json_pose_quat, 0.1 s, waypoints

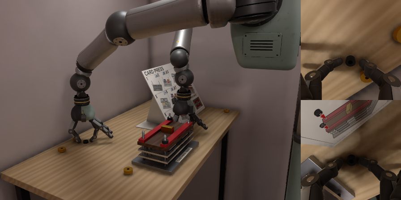R 346 -51 817, 0 0 -100, -56 -83 0, 30, tips 0 -25 145, 23 102 129, 0 23 146, -23 100 131. L 672 191 817, 0 0 -100, 76 65 0, 31, tips 0 25 145, 23 -102 129, 0 -23 146, -23 -102 129. Base. Camera -41 919 1250, 47 -84 -27, -87 -48 -2
{"right": {"position": [0.346, -0.051, 0.817], "rotation": [0.001, 0.955, -0.296, 0.001], "gripper": 0.030, "thumb": [0.000, -0.025, 0.145], "index": [0.023, 0.102, 0.129], "middle": [0.000, 0.023, 0.146], "ring": [-0.023, 0.100, 0.131]}, "left": {"position": [0.672, 0.191, 0.817], "rotation": [0.000, 0.420, 0.908, 0.001], "gripper": 0.031, "thumb": [0.000, 0.025, 0.145], "index": [0.023, -0.102, 0.129], "middle": [0.000, -0.023, 0.146], "ring": [-0.023, -0.102, 0.129]}, "base": [0.000, 0.000, 0.000]}

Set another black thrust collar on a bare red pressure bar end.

{"right": {"position": [0.346, -0.053, 0.817], "rotation": [0.003, 0.955, -0.295, -0.001], "gripper": 0.025, "thumb": [0.000, -0.021, 0.145], "middle": [0.000, 0.020, 0.146], "ring": [-0.023, 0.103, 0.129]}, "left": {"position": [0.672, 0.191, 0.816], "rotation": [-0.002, 0.420, 0.908, 0.001], "gripper": 0.025, "thumb": [0.000, 0.022, 0.145], "middle": [0.000, -0.020, 0.146], "ring": [-0.023, -0.102, 0.130]}}
